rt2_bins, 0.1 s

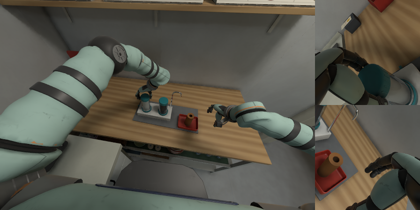R 385 -235 213, 0 0 -100, 99 14 0, 67, tips 12 -1 104, 18 78 106, 4 79 105. L 523 134 170, 0 0 -100, 7 -100 0, 57, tips 13 -4 105, 17 -75 105, 3 -72 106. Base. Head 6 50. Camera 89 6 667, 61 7 -79, 10 -99 -1

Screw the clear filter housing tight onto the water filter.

0 128 128 128 128 128 128 45 128 128 128 128 128 128 128 128 128 128 128 128 128 128 128 96 128 128 128 128 128 128 128 128 128 128 128 128 128 128
